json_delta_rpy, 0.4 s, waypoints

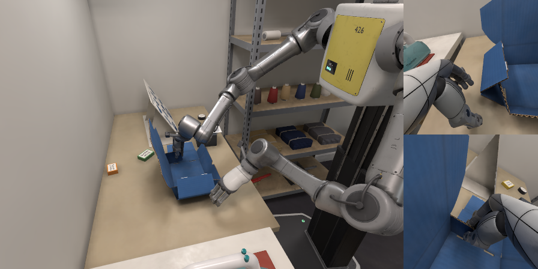R 710 -167 52, 14 10 -98, 20 -98 -7, 0, tips 17 42 134, 24 57 136, 6 56 134, -11 53 132. L 527 108 65, 21 -27 -94, -79 -61 0, 66, tips 12 -10 134, 24 -92 136, 6 -92 135, -11 -93 132. Base. Camera 643 725 700, -6 -86 -51, -100 7 0

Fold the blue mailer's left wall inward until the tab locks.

{"right": {"position": {"x": -10.8, "y": 1.3, "z": -19.2}, "rotation": {"roll": 1.8, "pitch": 1.1, "yaw": -2.2}, "thumb": {"thumb_x": 1.0, "thumb_y": 20.9, "thumb_z": -8.1}, "index": {"index_x": -2.7, "index_y": -14.6, "index_z": -6.0}, "middle": {"middle_x": -0.2, "middle_y": -2.9, "middle_z": -1.5}, "ring": {"ring_x": 0.3, "ring_y": -4.6, "ring_z": -2.0}}, "left": {"position": {"x": 0.6, "y": -0.2, "z": -0.2}, "thumb": {"thumb_x": -0.1, "thumb_y": 0.3, "thumb_z": 0.0}, "index": {"index_x": 0.0, "index_y": -0.2, "index_z": 0.0}, "middle": {"middle_x": 0.0, "middle_y": -0.2, "middle_z": 0.0}, "ring": {"ring_x": 0.0, "ring_y": -0.2, "ring_z": 0.0}}, "base": {"forward": 0.0, "left": -0.2, "turn_left": 0.0}}
